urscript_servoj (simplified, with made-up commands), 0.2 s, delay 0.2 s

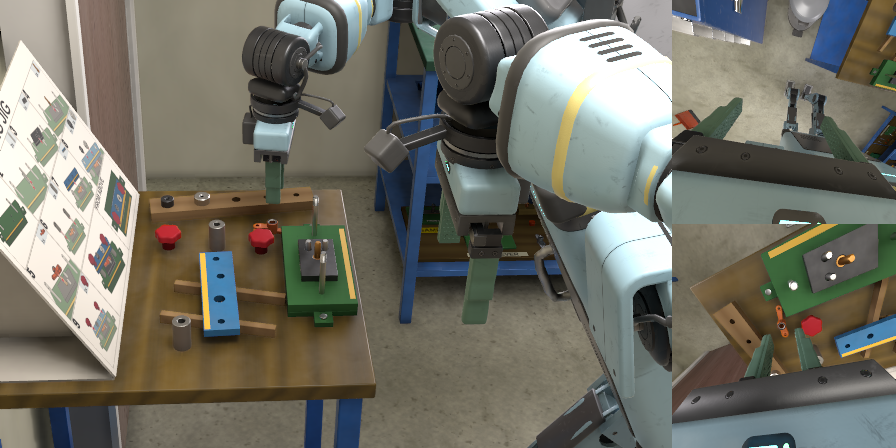R joints 120 66 -96 120 -90 87 -117, 429 -315 82, 0 0 -100, 15 99 0, 31. L joints 14 129 56 129 -38 90 -117, 285 230 335, 0 0 -100, 0 -100 0, 110. Torso joints 408. Base. Camera 486 960 876, -10 -83 -56, -100 9 5
right: servoj([2.0893, 1.1575, -1.6670, 2.0973, -1.5706, 1.5225, -2.0474])
right: rq_move(182)
left: servoj([0.2370, 2.2449, 0.9756, 2.2536, -0.6597, 1.5771, -2.0339])
left: rq_move(0)
set_torso([0.408])
set_base([0.000, 0.000, 0.0000])

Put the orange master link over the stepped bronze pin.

right: servoj([2.0517, 1.1583, -1.7191, 2.0728, -1.6219, 1.4547, -2.1602])
left: servoj([0.2334, 2.2447, 0.9729, 2.2570, -0.6625, 1.5733, -2.0335])
set_torso([0.409])
